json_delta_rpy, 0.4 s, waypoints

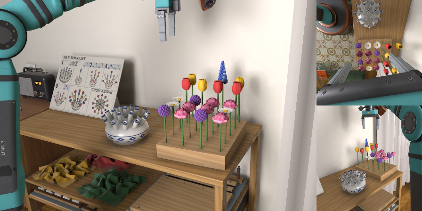R 451 480 423, 0 0 -100, 0 100 0, 110. Base. Camera 740 -611 570, -28 90 -34, 96 28 -6

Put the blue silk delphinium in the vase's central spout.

{"arm": {"position": {"x": 16.6, "y": 15.2, "z": -1.9}, "rotation": {"roll": 0.2, "pitch": -1.1, "yaw": 1.5}, "grip": 0.64}, "base": {"forward": -0.3, "left": 0.1, "turn_left": 0.0}}
